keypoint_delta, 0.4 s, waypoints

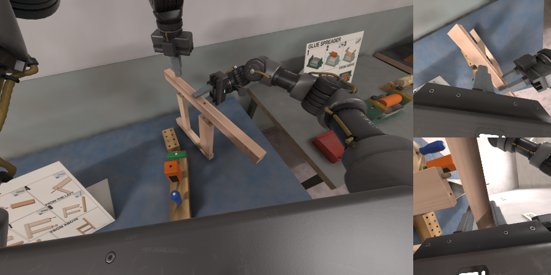R -33 350 394, -78 1 -62, -1 -100 0, 36. L -99 298 477, 0 100 0, 98 0 -21, 0. Base. Camera 656, 0 83 56, 100 0 0

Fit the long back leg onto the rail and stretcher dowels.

R499509496498489501498509502 L498518497 B500500500
